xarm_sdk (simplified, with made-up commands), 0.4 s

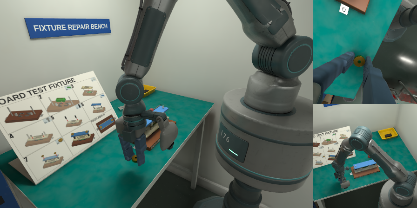R 501 -24 71, -5 6 -100, -69 72 8, 29. Base. Camera 589 408 483, -29 -85 -43, -95 32 0
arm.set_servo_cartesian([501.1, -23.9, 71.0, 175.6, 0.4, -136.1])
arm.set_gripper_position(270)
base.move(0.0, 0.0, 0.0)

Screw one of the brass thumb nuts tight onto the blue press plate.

arm.set_servo_cartesian([482.2, -78.2, 102.4, 175.2, 0.4, -109.3])
arm.set_gripper_position(242)
base.move(-0.1, 0.0, 0.0)
